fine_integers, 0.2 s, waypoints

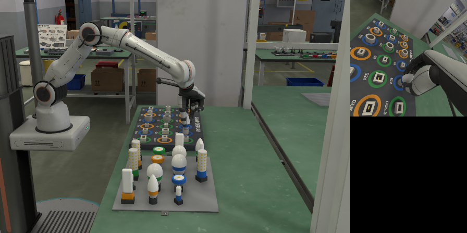R 684 0 91, -1 0 -100, 30 95 -1, 26, tips 21 42 177, 34 89 178, 8 89 177, -14 57 89, -30 57 79. Base. Camera 678 -1632 662, -3 95 -32, 100 3 1
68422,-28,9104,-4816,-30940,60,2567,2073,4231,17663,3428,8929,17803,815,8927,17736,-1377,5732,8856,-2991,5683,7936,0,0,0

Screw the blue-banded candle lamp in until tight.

68337,37,9125,-10920,-29474,30,1092,2369,6638,16979,3222,7776,17478,788,7922,17365,-1377,5781,8455,-2940,5783,7638,-9,-15,6
